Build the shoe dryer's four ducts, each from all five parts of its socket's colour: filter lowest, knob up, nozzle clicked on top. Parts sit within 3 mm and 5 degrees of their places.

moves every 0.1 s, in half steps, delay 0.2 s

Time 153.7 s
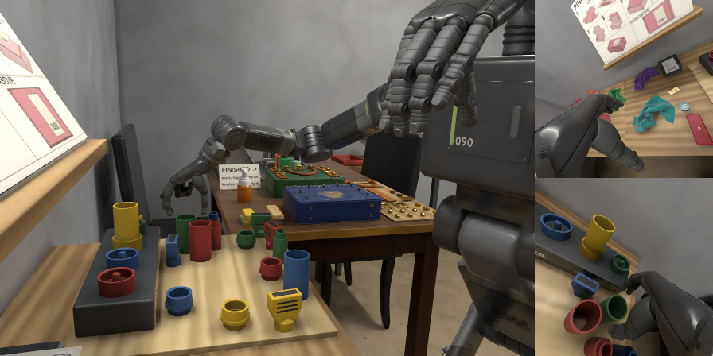C513 R451580496500600500400500494063t515507625i524586626m506585626r490540566l479539560e536543548 L541507351500600500584500555096t515512623i521394624m504394625r487393622l472396602e619494322

R503512499i500496500m500495500
Rt500504500i500496500m500495500
R503498499t500504500i500495500m500494500
Rt500504500i500495500m500494500
Rt500504500i500495500m500494500
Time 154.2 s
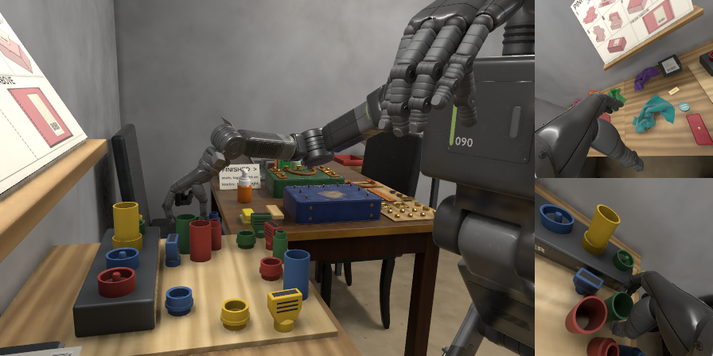C513 R451584496500600500400500494051t515513625i524580626m506578626r490540566l479539560e536544547 L541507351500600500584500555096t515512623i521394624m504394625r487393622l472396602e619494322

Rt500499500i500494500m500499500
Ri500494500
R501484498t500512499i499494499m500493498r500500499l500500499
R501464498t502528495i499490498m500487496r500500497l500500497
R497436498t503538490i498485496m500483494l501500497
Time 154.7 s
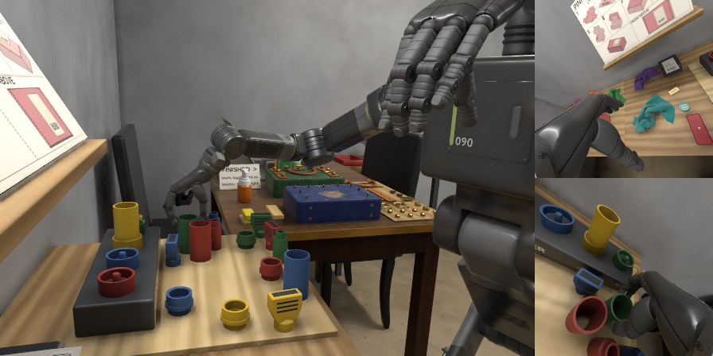C513 R451583496500600500400500494047t515512625i524574626m506574626r490540566l479539559e536544547 L541507351500600500584500555096t515512623i521394624m504394625r487393622l472396602e619494322

R491418495t503536490r500500497
R480406490t503536490i498482496m499481494r500500497l501501498
R467404485l501500498
R449412481r500500497l500500498
R431426475i498481495r500500497l500500498
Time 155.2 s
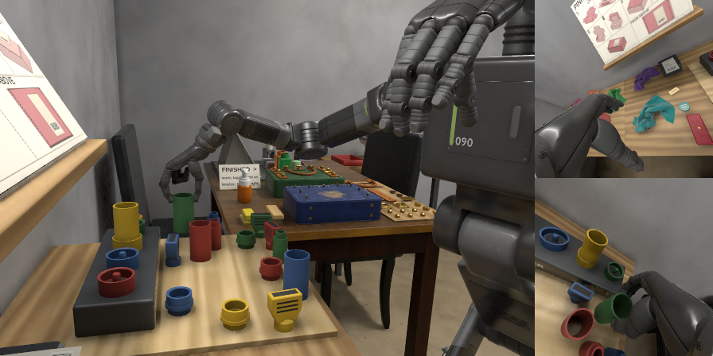C513 R447565495500600500400500494043t515516625i524574626m505573626r490540561l479540555e529538545 L541507351500600500584500555096t515512623i521394624m504394625r487393622l472396602e619494322

R416448468t502533491i498483496m500483494l500500498
R409466464t502528494i498486497m501485496r500501497l500501498
R415490467t502531492i497484496m501484494l500501498
R430512472t502534491i497483496m500482494
R455530482t503536489i498482495m499481493r499501499l500501499
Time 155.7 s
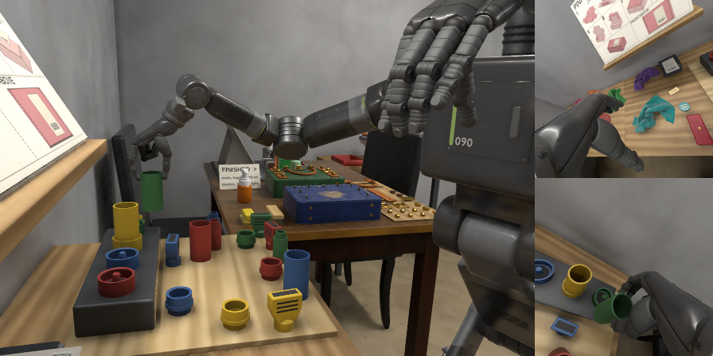C513 R427554488501600500400501494044t515515625i524574626m506573626r490541557l479541552e514534525 L541507350500600500584500555096t515512623i521394624m504394625r487393622l472396602e619494322

R477532491
R492524498r500502499
R500512500t502533491i497484496m500483494
Rt501526495i498487498m501486496
hold
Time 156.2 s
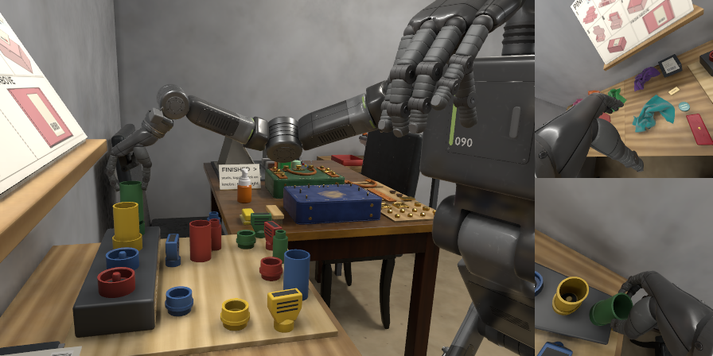C513 R420560485500600500400500494043t515515624i525574625m505573626r490542556l478542551e512535519 L541507351500600500584500555096t515512623i521394624m504394625r487393622l472396602e619494322

Rr499501500
Rt502527494i498487497
R501498503
R500498504
R500498504
